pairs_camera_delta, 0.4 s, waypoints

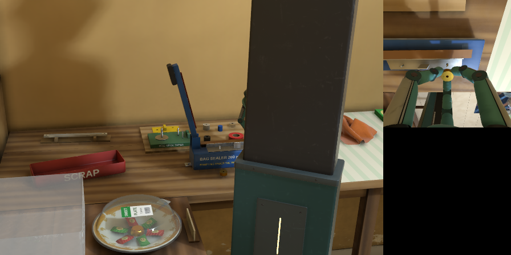R 211 22 1796, -1 92 39, 94 14 -31, 21, tips 0 -18 152, 16 9 152, -16 9 152. Base. Camera 834, 1 -92 -39

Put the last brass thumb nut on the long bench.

position x=+8 y=+51 z=-29 rotation rx=+0.1 ry=+0.0 rz=+0.0 grip=-14 thumb thumb_x=+0 thumb_y=+8 thumb_z=-4 index index_x=-11 index_y=-6 index_z=-5 middle middle_x=+11 middle_y=-6 middle_z=-6
